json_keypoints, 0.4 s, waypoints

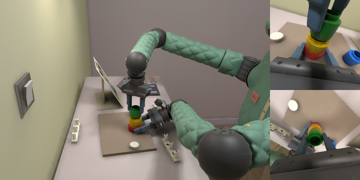R 722 1 115, 0 0 -100, 82 -57 0, 48. L 719 1 28, 93 5 -37, 5 -100 0, 61. Camera 814 860 597, -9 -91 -41, -100 9 2
{"right": {"points": [721.8, 0.2, 235.4, 693.7, 20.1, 115.5, 749.5, -19.0, 115.3]}, "left": {"points": [607.9, -4.1, 72.7, 721.0, -39.0, 27.8, 717.0, 41.9, 27.8]}}

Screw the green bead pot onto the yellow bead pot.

{"right": {"points": [722.2, 0.4, 233.1, 693.8, 16.5, 113.3, 749.8, -15.2, 113.0]}, "left": {"points": [608.1, -4.0, 71.7, 720.9, -36.3, 26.6, 717.3, 38.7, 26.4]}}
